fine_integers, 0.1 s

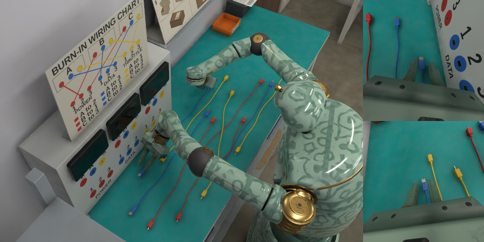R 554 -427 54, -16 -65 -74, -97 24 1, 25. L 679 91 49, 33 58 -74, 87 -50 0, 29. Base. Camera 279 825 1369, 20 -59 -78, -95 -32 0
55412,-42690,5359,15439,-19613,5859,2516,67912,9078,4922,-22825,-13208,-8800,2854,0,0,0

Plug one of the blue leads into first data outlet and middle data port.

55438,-42611,4986,15456,-19685,5898,2516,67903,9083,4931,-22827,-13201,-8794,2854,-19,-16,-3
